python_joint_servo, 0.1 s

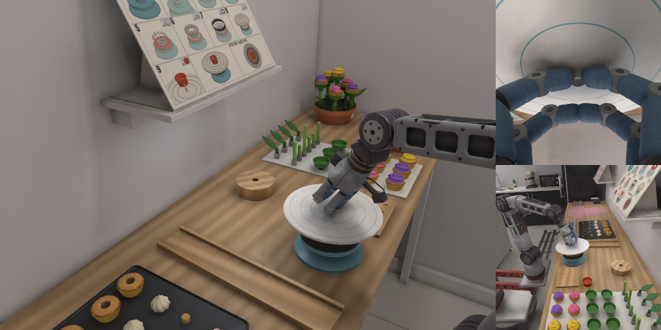R joints 22 -19 121 6 52 -103, 679 -125 128, 44 -9 -89, 21 98 0, 8, tips 18 -11 131, 18 12 131, -18 5 129, -18 -5 128. Torso joints 146. Camera 412 624 652, 48 -74 -47, -84 -54 -2
arm.servo_j([0.386, -0.339, 2.116, 0.106, 0.904, -1.792])
arm.gripper.move(0.008)
arm.move_thumb(0.018, -0.011, 0.131)
arm.move_index(0.018, 0.012, 0.131)
arm.move_middle(-0.018, 0.005, 0.129)
arm.move_ring(-0.018, -0.005, 0.128)
torso.move(0.146)

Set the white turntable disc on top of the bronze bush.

arm.servo_j([0.383, -0.339, 2.126, 0.105, 0.896, -1.789])
arm.gripper.move(0.000)
arm.move_thumb(0.018, 0.008, 0.116)
arm.move_index(0.018, -0.016, 0.108)
arm.move_middle(-0.018, -0.019, 0.109)
arm.move_ring(-0.018, 0.018, 0.109)
